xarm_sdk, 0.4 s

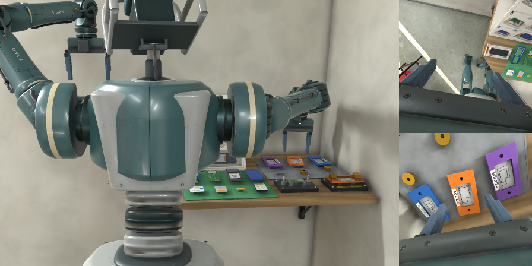R 560 -502 916, 0 0 -100, 14 99 0, 76. L 408 240 1206, 0 0 -100, 0 -100 0, 110. Base. Camera -809 -69 1312, 97 -4 -23, -4 -100 1
right.set_servo_cartesian([560.1, -501.7, 916.3, 179.7, 0.0, 172.1])
right.set_gripper_position(587)
left.set_servo_cartesian([408.4, 239.7, 1206.4, 180.0, 0.0, 0.0])
left.set_gripper_position(850)
base.move(0.0, 0.0, 0.0)

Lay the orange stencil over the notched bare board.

right.set_servo_cartesian([560.4, -501.3, 910.1, 179.7, 0.0, 171.6])
right.set_gripper_position(525)
left.set_servo_cartesian([408.6, 239.8, 1206.3, 180.0, 0.0, 0.0])
base.move(0.0, 0.1, 0.0)
